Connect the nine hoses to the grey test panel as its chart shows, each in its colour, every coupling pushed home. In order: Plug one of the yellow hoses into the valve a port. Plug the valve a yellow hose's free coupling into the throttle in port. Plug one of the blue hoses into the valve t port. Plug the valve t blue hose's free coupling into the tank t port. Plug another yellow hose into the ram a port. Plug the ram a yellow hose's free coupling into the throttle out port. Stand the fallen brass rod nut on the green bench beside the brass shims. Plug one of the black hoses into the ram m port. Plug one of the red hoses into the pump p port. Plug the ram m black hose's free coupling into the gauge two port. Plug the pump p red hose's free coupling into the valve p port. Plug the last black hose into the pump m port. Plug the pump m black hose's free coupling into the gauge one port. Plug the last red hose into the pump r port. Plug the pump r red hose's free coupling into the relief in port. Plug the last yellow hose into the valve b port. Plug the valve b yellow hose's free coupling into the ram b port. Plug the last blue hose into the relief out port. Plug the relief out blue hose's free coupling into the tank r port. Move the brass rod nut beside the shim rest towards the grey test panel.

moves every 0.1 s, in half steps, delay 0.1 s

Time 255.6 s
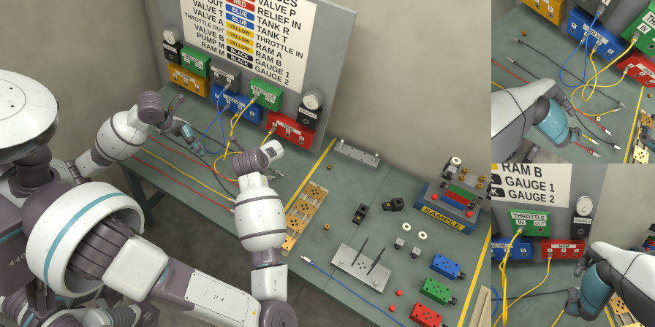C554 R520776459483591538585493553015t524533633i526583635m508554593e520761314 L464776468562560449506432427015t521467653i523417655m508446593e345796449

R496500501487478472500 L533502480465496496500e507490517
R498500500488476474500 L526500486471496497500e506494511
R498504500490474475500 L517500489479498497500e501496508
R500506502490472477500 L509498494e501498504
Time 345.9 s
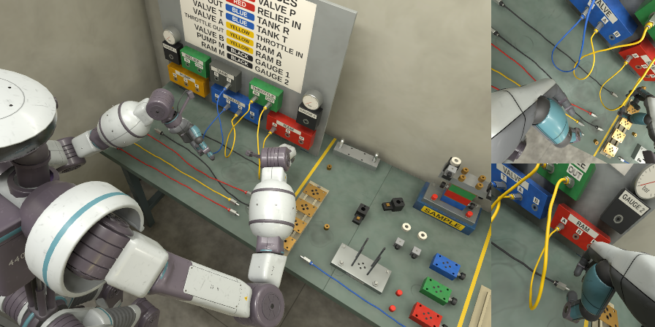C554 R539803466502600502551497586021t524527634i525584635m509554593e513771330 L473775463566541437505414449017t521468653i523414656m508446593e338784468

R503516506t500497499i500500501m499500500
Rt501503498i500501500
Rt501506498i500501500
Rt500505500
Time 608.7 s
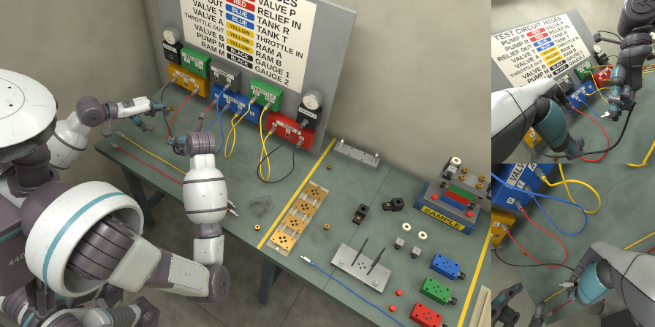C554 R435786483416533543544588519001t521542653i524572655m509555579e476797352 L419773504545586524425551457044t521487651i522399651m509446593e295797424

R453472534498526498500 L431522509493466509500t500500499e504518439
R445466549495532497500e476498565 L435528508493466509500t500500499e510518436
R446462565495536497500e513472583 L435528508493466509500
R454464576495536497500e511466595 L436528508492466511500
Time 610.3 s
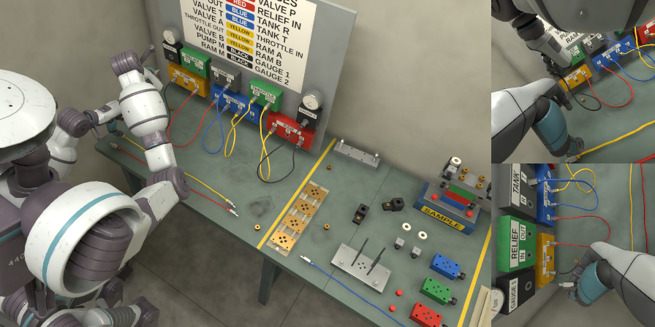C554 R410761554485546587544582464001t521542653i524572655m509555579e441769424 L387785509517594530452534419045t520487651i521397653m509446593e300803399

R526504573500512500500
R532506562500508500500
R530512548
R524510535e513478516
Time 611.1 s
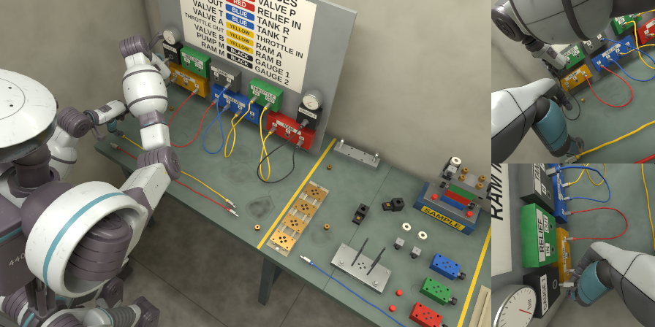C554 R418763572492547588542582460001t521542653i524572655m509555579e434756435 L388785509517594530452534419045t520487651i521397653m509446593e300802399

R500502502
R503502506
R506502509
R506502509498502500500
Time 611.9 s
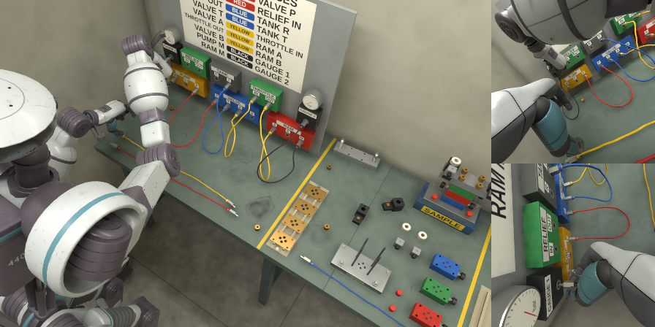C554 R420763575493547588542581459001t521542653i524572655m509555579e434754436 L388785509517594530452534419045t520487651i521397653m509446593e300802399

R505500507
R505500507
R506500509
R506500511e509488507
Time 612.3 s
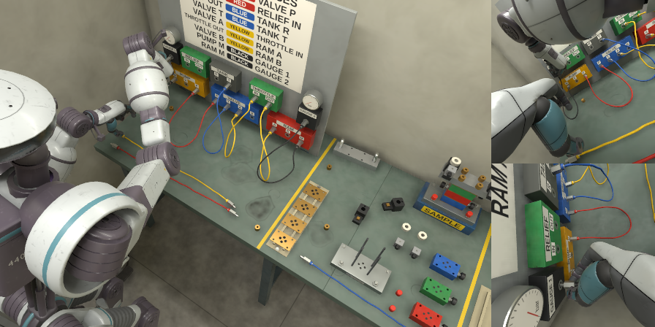C554 R420763576492548588542581459001t520542653i524572655m509555579e434752437 L388785508517594530452534419045t520487651i521397653m509446593e300802399

R508500511
R502502502
R498500498
R498500498
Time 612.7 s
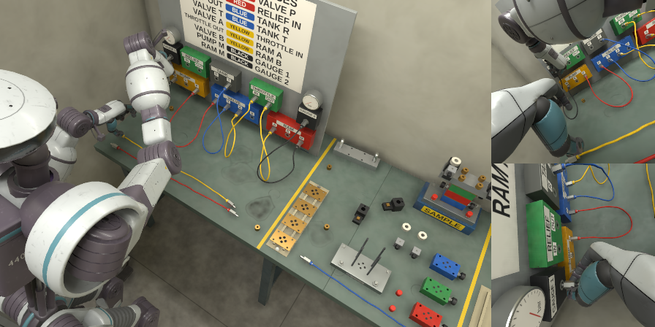C554 R421764577493547588542581459001t519542653i524572655m509555579e435751438 L388785508517594530452534420045t520487651i521397653m509446593e300802399

hold
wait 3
Lt500501501i501498501m500500502
Rt505523492 Lt502508502i503491502m499498516
Lt502517502i506482502m498485541
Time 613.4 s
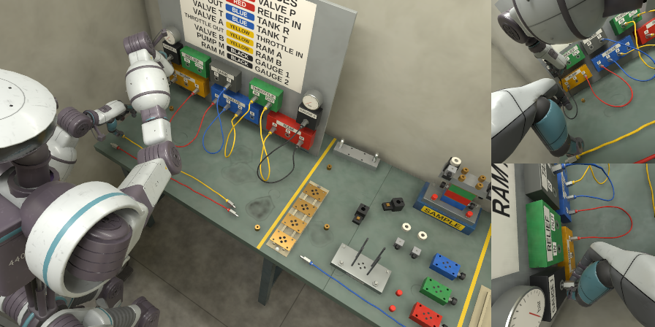C554 R421764577493547588542581459001t520542653i524572655m509555579e435752438 L388785509517594530452534419047t520488652i522396653m509446594e300802399

Lt501522500i508482501m499449555
Lt500518498i507484499m501435541
Li507490499m502443518
Li504495499m502468503
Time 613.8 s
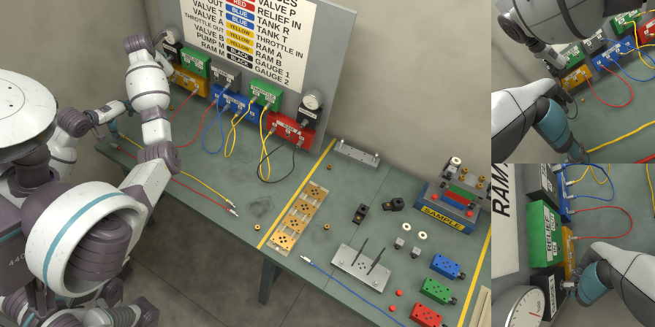C554 R421764577493547588542581459001t520542653i524572655m509555579e435752438 L388785509517594530452534419109t521511652i530373654m508391654e300802399

Lm501487500
hold
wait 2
R500498498500500502500t504520494i503480493 Lt500494502i501500500m500501500
Rt502508498i502492498 Lt500489502i500504500m500504500
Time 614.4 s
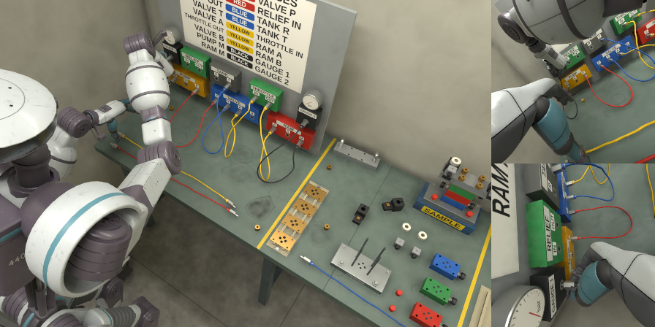C554 R421764577493547588542581459001t520542653i524572655m509555579e435752438 L388785509517594530452534419119t521513652i533373654m509370655e300802399

Rt500499500i500500499 Lt500487501i500507500m500508500
R500500500i500501500 Lt500487500i500508499m500510500
Lt500490500m500511500
R501498496t500500499i500501500 Lt500490500i500506499m500511500
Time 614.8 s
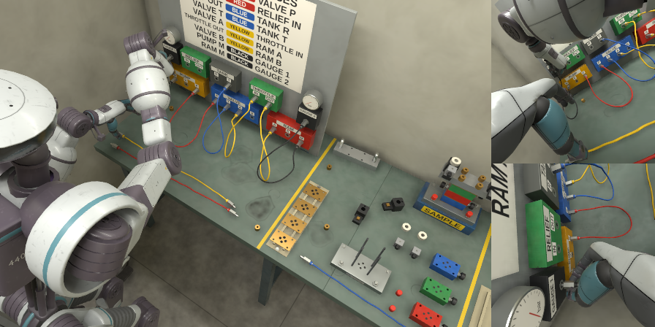C554 R421764577492547588541582460004t520540653i524574655m509555579e435752437 L388785508517594530452534419099t521499653i533382656m509378654e300802399

R503490479t500498500i500501500 L501496506497494494500t500490500i500508500m500511500
R502480461500498500500t500494500i499506499m500500502 L502492510496488488500t500489500i500510500m500511500
R498476438500490500500t501491500i498510499m500499506e548534470 L503488516493484481500t500489500i500510500m500511500
R492480422502480502500t501494500i499508499m500499505e587536460 L501486520490478477500t500490500i500510500m500511500e530508497
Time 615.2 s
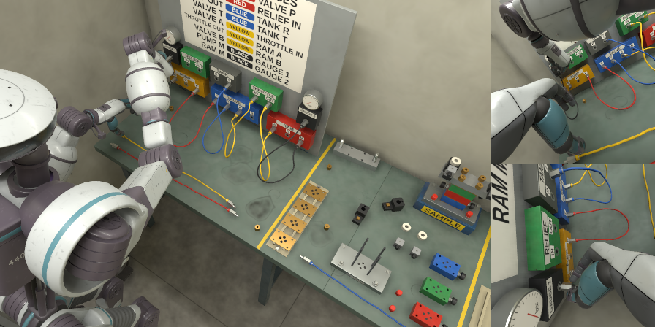C554 R421762574492547588541582460006t520539653i524575655m509555579e436755435 L388784509519594529455535418078t521488653i533389655m509390654e303804399

R486488415502470502500t501498500i499504500m500499508e606532453 L504484524490476475500t500492500i500511500m500511500e519506507
R480494416503464504500m500500505e614522451 L504484524492474475500t500492500i500511500m500511500e510504511
R480496416503462504500m500501505e621508448 L504484524492474473500t500493500i500511500m500511500e511504508
R486496413503460504500i500499500m500500503e612506443 L502482524492474473500t500498500i500505500m500505500e510502511
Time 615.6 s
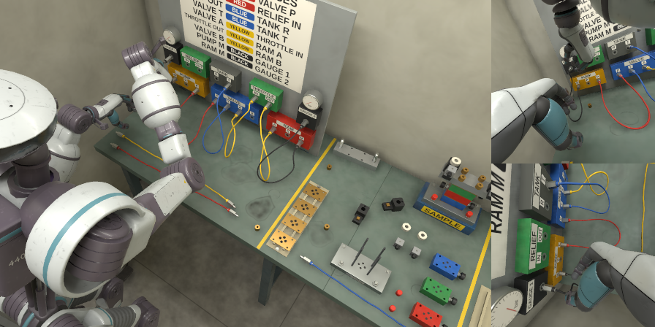C554 R417758555475545586547583470016t521533653i523584654m509554588e456762426 L389781514532591527478535409050t521475653i533405655m509406655e308805400

R507498408503462504500m500500503e594518432 L504482524490476473500t500498500i500505500m500504500e501498518
R529502404501466504500m499500503e583530422 L504484524490476475500i500501500e495498521
R548502409501472504500e578528417 L504484524490474475500t501493499i500504500m500504499e508502515
R561504413501476504500e575524415 L503486522490474473500t501500500i500501500m500501500e512502514
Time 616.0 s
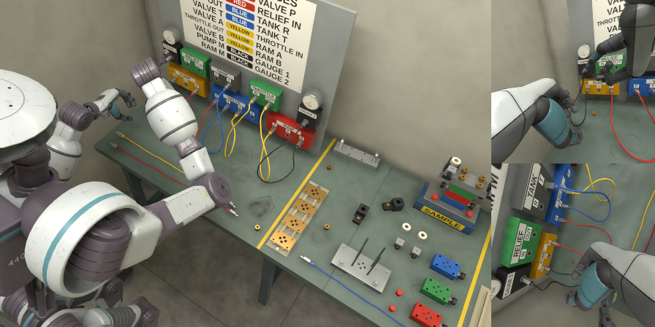C554 R417757538456542579551584483016t521533653i523583655m509554591e477765413 L390777519544586527499531405040t521472653i533411655m509412655e308805403

R568506416503480504500m500500501e573520411 L503486522490476473500t500501500m500499500e516504514
R570506418502480502500e569516410 L504484524490476475500e515502518
R570504418502480502500e566510408 L504484524490476473500e519502519
R568504418500482502500e564504405 L504484524490476473500e515500520
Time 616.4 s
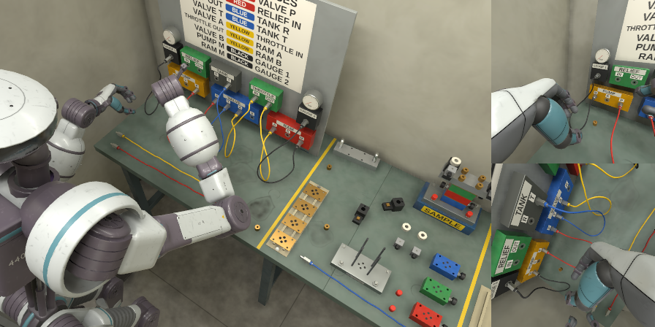C554 R431758517442540571551586494015t521533653i523583655m508554593e492770394 L391773525556577531525520405037t522471653i533413655m509413654e311805407

R568508418500482502500e559502403 L504486524488476474500e518502521
R568504420502482502500e557496400 L506484523488476474500e516498526
R568508418502480502500 L505486521488478474500e518500525
R568504420502480502500 L503482522488478474500e515498530
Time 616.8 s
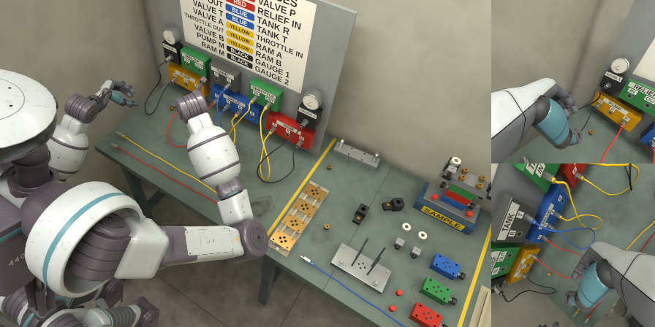C554 R445759499433538563551586502015t521533653i523583655m508554593e505771374 L392769530565567535544504410038t522471653i533413655m509413654e315805411

R568504420500482502500 L504486524486478474500e530502524
R568504420500482502500 L504484524486478474500e530500524
R567506422502482502500 L506486523485480472500e525498526
R559506426502484502500 L506486523485480472500e513496532
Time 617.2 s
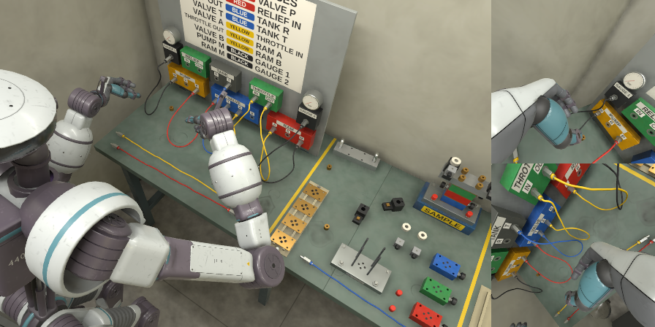C554 R459759482425537554549587510015t521533653i523583655m508554593e515767352 L394765535572556540557485419038t522471653i533413655m509413654e320805417

R545504442500486502500 L506486523485480472500e513494532
R532500462500490502500 L504484524485480472500e529496528
R518502483 L504486524483482472500e523494529
L506486523483482472500e517494532
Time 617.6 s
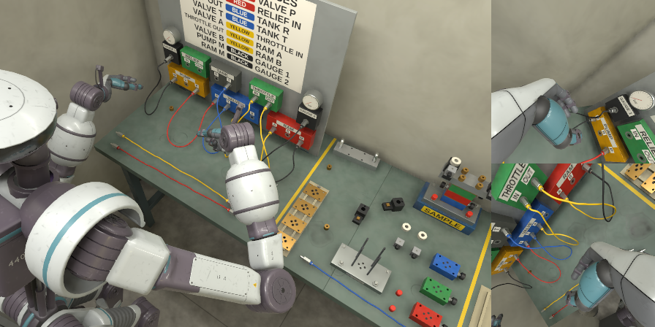C554 R469760469419535547547587516015t521533653i523583655m508554593e521762335 L395762540577545546562464431038t521471653i533413655m509413654e324805423

R500500500 L506484523483482472500e506490538
L506486523483484470500e515494530
L506484523483484470500e525494526
L508484523483486470500e515492528
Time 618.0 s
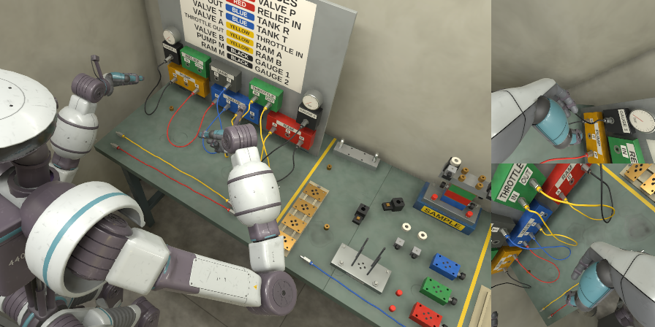C554 R470760468419535547546587516015t521533653i523583655m508554593e521762334 L396759545579535551561445443038t521471653i533413655m509413654e327803430

L508486523483486470500e522494525
L506486523483484470500e520494525
L505484521483484470500e516492526
L505482521483484472500e524492522
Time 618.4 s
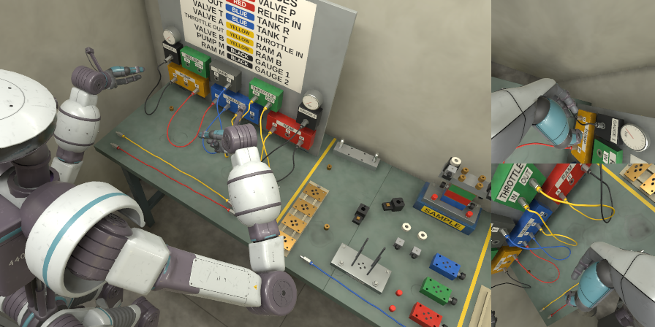C554 R470760468419535547547587516015t521533653i523583655m508554593e521762334 L398754551579522557550424459038t521471653i533413655m509413654e331802435

L508486523483484472500e516490524
L512490526485484472500e518492523
L524506539486486476500e537494516
L538524547489490480500e554496510
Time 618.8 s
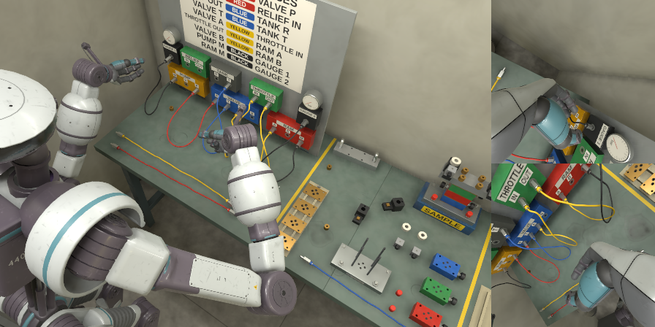C554 R470760468419535547547587516015t521533653i523583655m508554593e521762334 L399751556575512564536411474038t521471653i533413655m509413654e335800440

L544534550494494489500e546496507
L544542546497498496500e531496505
L537536539e521496505
L527528528e515496504
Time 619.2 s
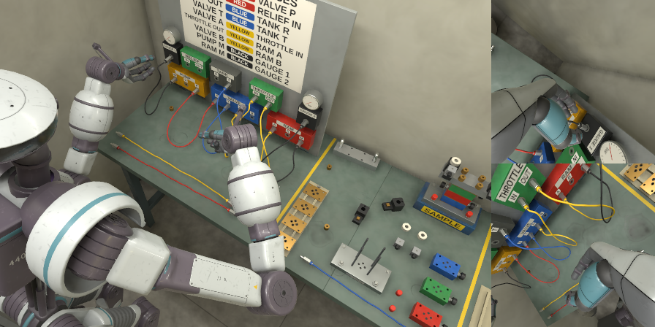C554 R470760468419535547547587516015t521533653i523583655m508554593e521762334 L408757567573508567528406481038t521471653i533413655m509413654e345799442

L514518514500498500500e508500501
hold
hold
hold
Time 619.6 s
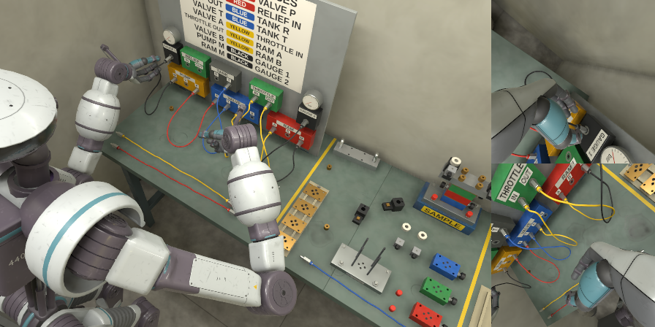C554 R470760468419535547547587516015t521533653i523583655m508554593e521762334 L411761571573508568528406481038t521471653i533413655m509413654e347798443

hold
hold
L519498507503502506500
L539496514506502511500
L544498519
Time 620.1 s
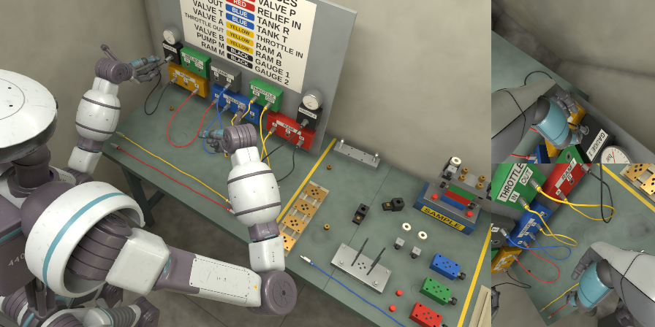C554 R470760468419535547547587516015t521533653i523583655m508554593e521762334 L413761571573509568529406480038t521471653i533413655m509413654e347798444

L534502521503500504500
L518502513
hold
hold
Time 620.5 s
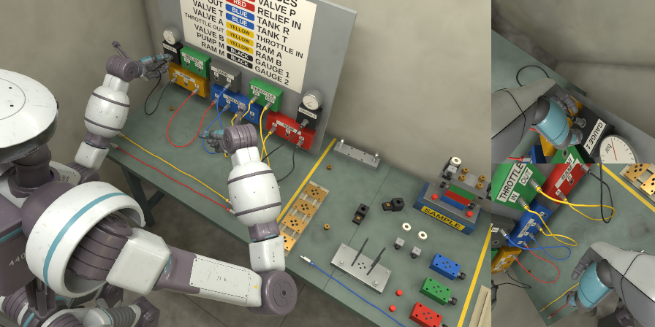C554 R470760468419535547547587516015t521533653i523583655m508554593e521762334 L420761575573510567533408478038t521471653i533413655m509413654e352796447

hold
hold
hold
Lt500497500i500503500m500503500
Lt500495500i500505500m500505500
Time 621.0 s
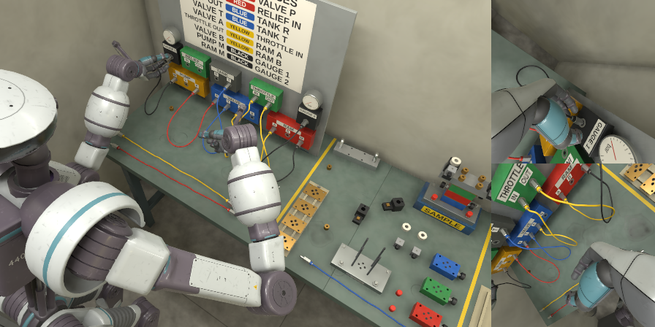C554 R470760468419535547547587516015t521533653i523583655m508554593e521762334 L420761575573510567533408478038t521471653i533413655m509413654e352796447

Li500505500
Lt500496500i500505500m500505500
Lt500496500i500505500m500505500
Lt500496500i500505500m500505500
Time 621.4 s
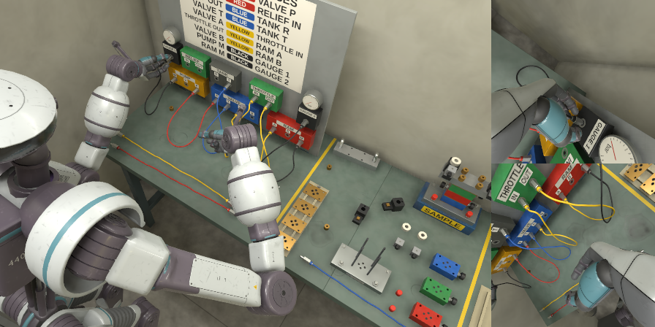C554 R470760468419535547547587516015t521533653i523583655m508554593e521762334 L420761575573510567533408478028t522466653i533418655m509418654e352796447

Lt500496500i501500500m500505500
Lt500496500i500499500m500505500
Lt500496500m500505500
Lt499496500m500505500
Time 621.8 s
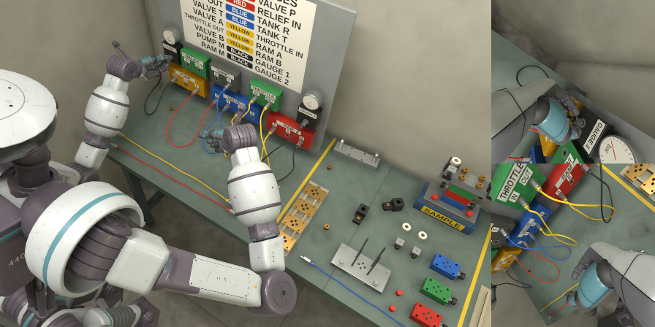C554 R470760468419535547547587516015t521533653i523583655m508554593e521762334 L420761575573510567533408478018t522461653i534420655m509425654e352796447

Lt499496500m500505500
Lt500496500m500505500
Lt500496500m500505500
Lt500496500m500505500
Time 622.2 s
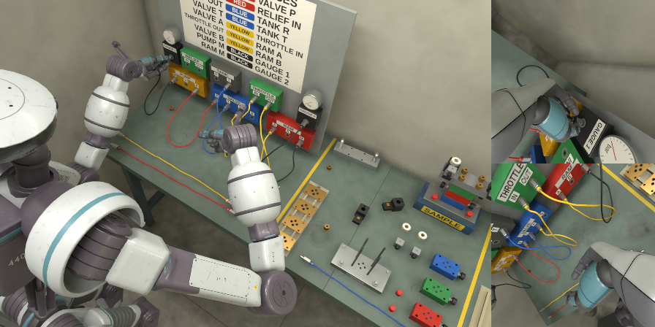C554 R470760468419535547547587516015t521533653i523583655m508554593e521762334 L420761575573510567533408478011t521456653i534420655m509430655e352796447

Lt500496500
Lt500496500
Lt500494498i500504499m500504498
Lt502481493i499512497m499510495
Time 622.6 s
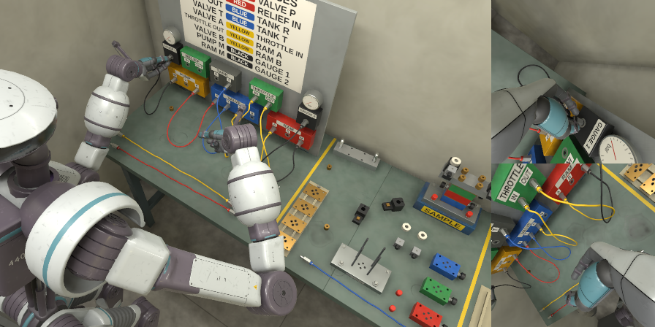C554 R470760468419535547547587516015t521533653i523583655m508554593e521762334 L420761575573510567533408478005t522453654i534420655m509434655e351796447

Lt503470487i498518495m498515492
Lt504471487
Lt504477489i497515495m500510494
Lt504481492i497513496m502508496
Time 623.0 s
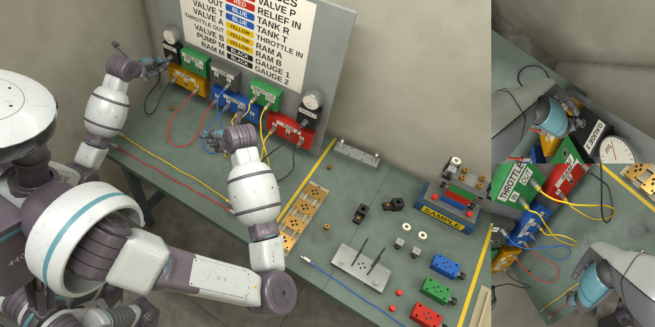C554 R470760468419535547547587516015t521533653i523583655m508554593e521762334 L419761575573510568533408478000t520446651i534423655m505440652e351796447

L504500501t504480491i497513495
Li497514495m500509495
Lt503478490i498515495m499510494
Lt503478490
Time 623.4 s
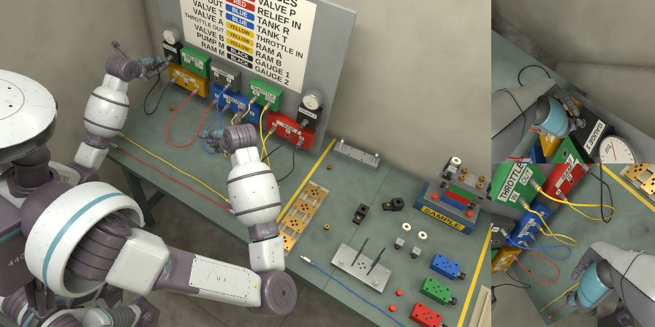C554 R470760468419535547547587516015t521533653i523583655m508554593e521762334 L419761575573510568533408478000t522446651i534423654m508439653e351796447

Lt502482493i498512496m500508496
L507500505t502487495i498509497m502505498
L507500507t502492497i498507498m502503499
L509500509t501496499i499505499m500501499
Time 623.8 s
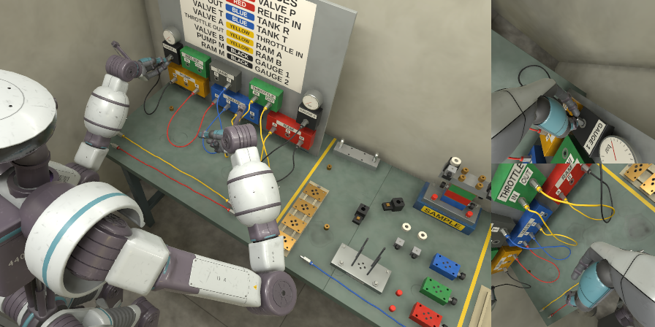C554 R470760468419535547547587516015t521533653i523583655m508554593e521762334 L419761575573510568533408478000t522445651i534424654m507440653e352796447

L510500511505500507500t499500500i499503499m500499500
L512502510513500516500t500499500m500501500e485496510
L514502512516502522500t500497499i499504499
L514502512516502522500t500499500i499504500m500501500
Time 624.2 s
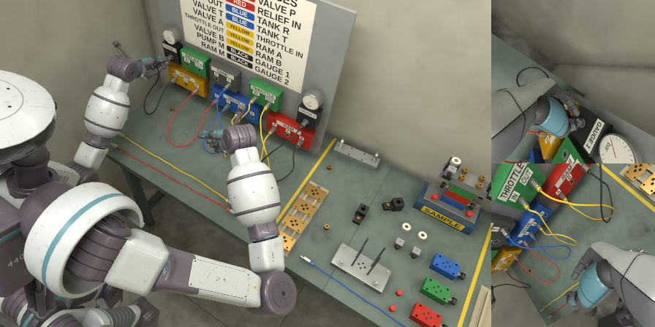C554 R470760468419535547547587516015t521533653i523583655m508554593e521762334 L419760575572512569539411475000t522447652i534423654m508439653e350796448

L514504514505500507500
L513506516492500487500
L511504517484500474500t500495499i499506498
L504502514481500473500e523494504
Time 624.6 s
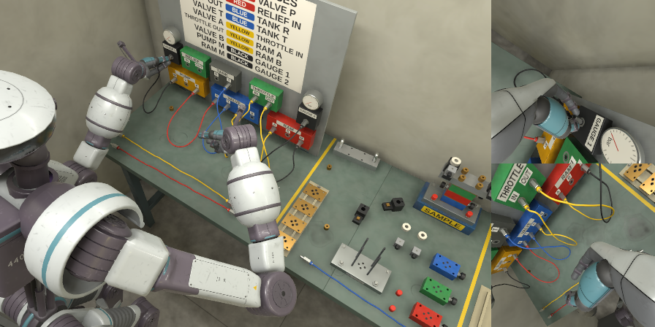C554 R470760468419535547547587516015t521533653i523583655m508554593e521762334 L421761576572513569543414471000t523450653i534420656m508441653e350795448

L502500510482500475500t500492498i499508498m501500500e519494505
L502500510484500476500
L502500510495500493500t500490497i498508498m500502499
L506500509510502513500t500489497i498509498
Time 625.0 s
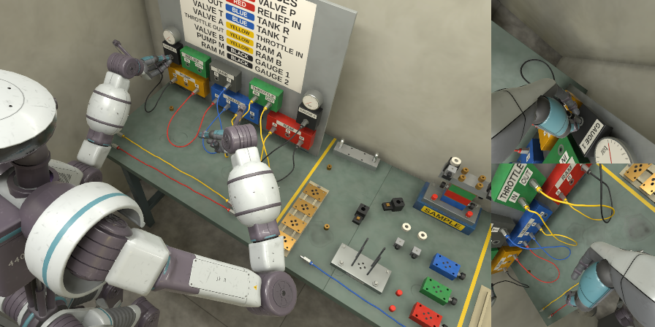C554 R470760468419535547547587516015t521533653i523583655m508554593e521762334 L422761577573508568527405482000t522450653i535421655m509441653e355795448

L506498511518500523500t501488496m499503499
L508498511518500525500t501487495i498510497
L508500511508500511500t501486495i498511497m500504498
L506502511495500493500e503496508
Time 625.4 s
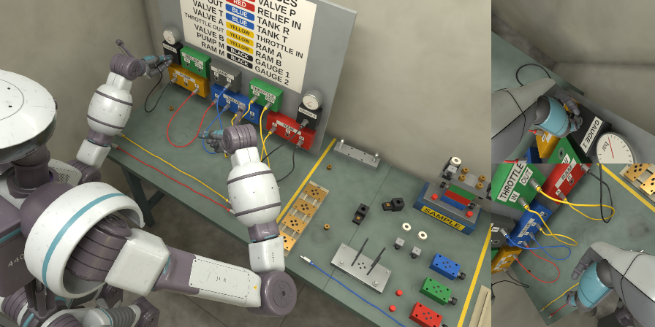C554 R470760468419535547547587516015t521533653i523583655m508554593e521762334 L422761578573511568535410476000t522450653i534421656m508441653e352795449

L504500512492500487500t501484495i498512497
Lt501483494m499505497
L504502510
Lt502481493i498513496
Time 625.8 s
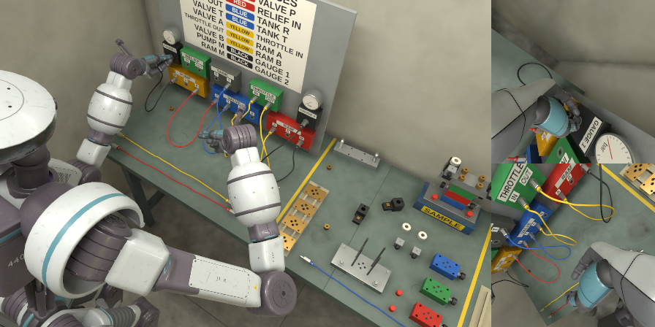C554 R470760468419535547547587516015t521533653i523583655m508554593e521762334 L422761578573510568533408478000t522450653i534422655m509441653e353794450

hold
Lt502479492m500506497
L506500509508500511500
L508500509516500522500t503478491i497514495m499507496
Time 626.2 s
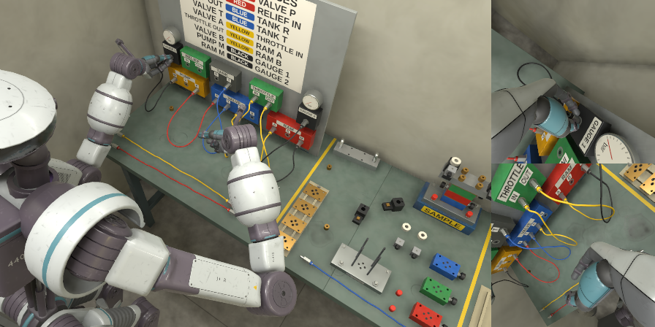C554 R470760468419535547547587516015t521533653i523583655m508554593e521762334 L422761578573510568533408478000t521450653i535422655m508442653e353794450

L508500509516500524500t502477491
L508500509513502518500t502476490i497515495m499508495
L506502511502502502500
L506502511492500485500t503475490i498517495e509496505
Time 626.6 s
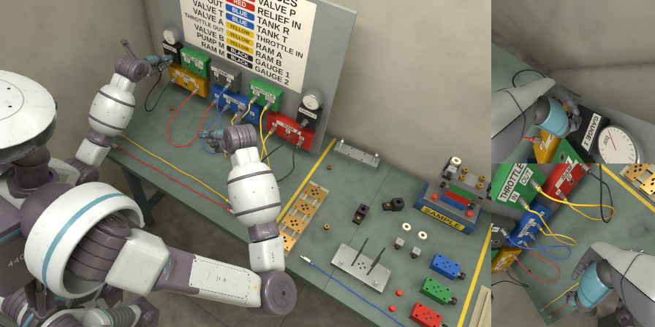C554 R470760468419535547547587516015t521533653i523583655m508554593e521762334 L423761578571514569545416470000t521449653i534421655m507442653e351794451

L504502514484500476500t503474489m499508495
L504502514482500475500
L506504513482502475500t504472488i496517494m500509495
L506504513487502480500
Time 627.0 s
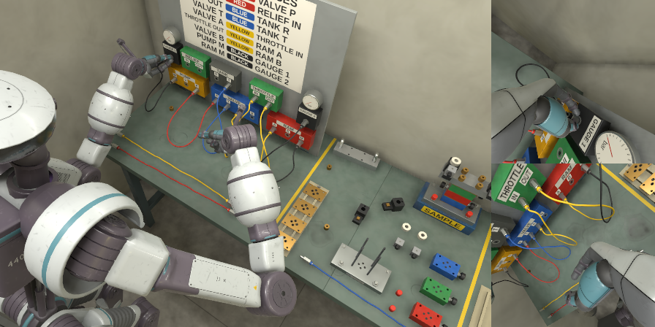C554 R470760468419535547547587516015t521533653i523583655m508554593e521762334 L423761578572511568536410476000t520449653i535422655m507442652e354794450

L508504513497500496500t505471487i496518494m500510494
L506500513510500513500
L506500513510500515500t503468486i496519494
hold
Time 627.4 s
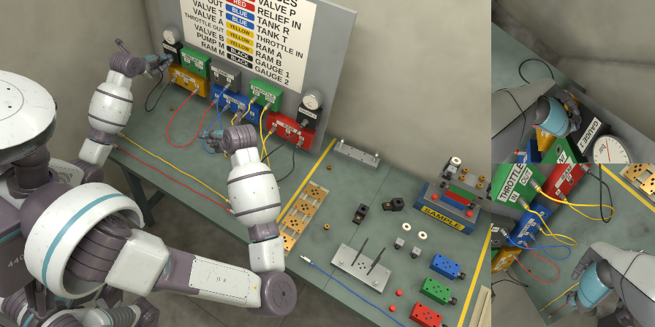C554 R470760468419535547547587516015t521533653i523583655m508554593e521762334 L423761579573509568529406481000t522449653i535422655m509442652e355794450

Lt504467484i497520493m498511493
hold
L506502513502502502500
L508500513510502511500e486496512
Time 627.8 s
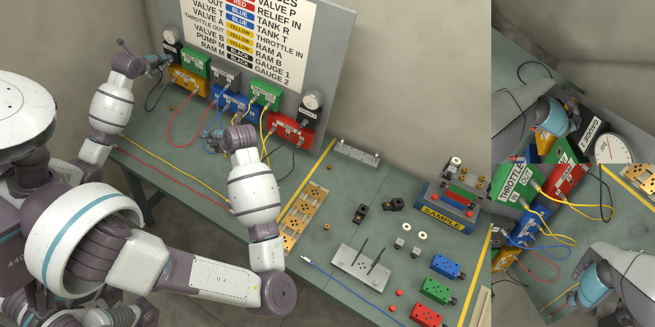C554 R470760468419535547547587516015t521533653i523583655m508554593e521762334 L423761579572510568533408479000t522449653i535422655m509442652e355794450

L508500513515502520500
L508500515518502523500
L510500515515502518500
L511500517502500502500
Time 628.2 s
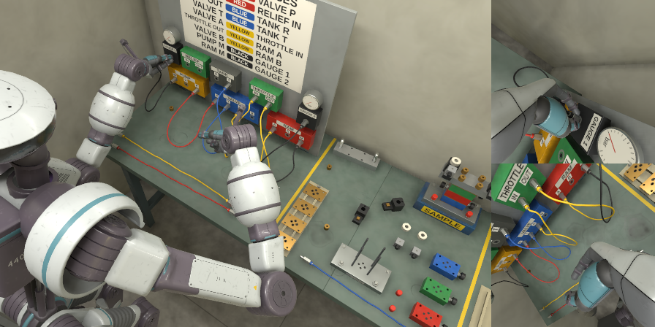C554 R470760468419535547547587516015t521533653i523583655m508554593e521762334 L423761578571514569544415471000t523449653i535422655m509443652e351794451

L509500519492502487500
L509500519486502478500
L509502519484502474500e518492509
L509502521484502474500
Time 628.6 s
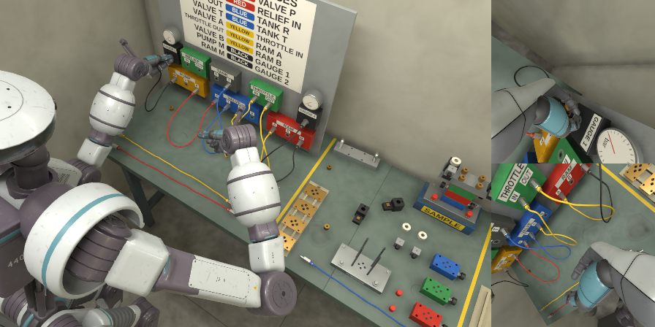C554 R470760468419535547547587516015t521533653i523583655m508554593e521762334 L423761579572512569539411475000t523449653i535422655m509443652e354794450

L511502520486504478500
L513502520497504496500
L515502520510502515500
L515502520510502515500
